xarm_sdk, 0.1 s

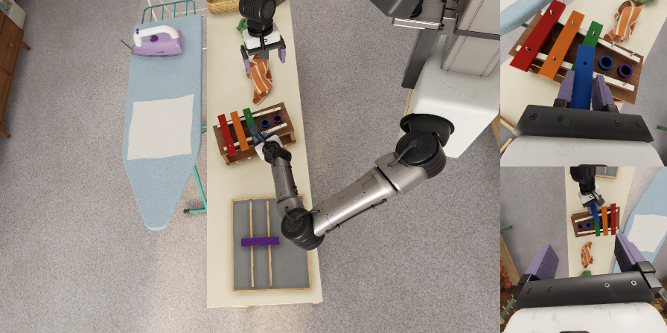R 515 69 600, -6 25 -97, 82 57 10, 94. L 565 142 193, 63 -54 -56, -65 -76 0, 31. Base. Camera 190 682 1483, 27 -30 -92, -93 -32 -17
right.set_servo_cartesian([515.0, 69.0, 600.4, 174.1, -13.8, 126.2])
right.set_gripper_position(850)
left.set_servo_cartesian([564.9, 141.8, 192.6, 180.0, -56.1, -40.5])
left.set_gripper_position(280)
base.move(0.0, 0.0, 0.0)

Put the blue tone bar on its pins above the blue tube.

right.set_servo_cartesian([515.1, 69.0, 600.3, 174.0, -13.8, 126.1])
left.set_servo_cartesian([577.8, 91.0, 197.9, 180.1, -56.0, -47.7])
left.set_gripper_position(181)
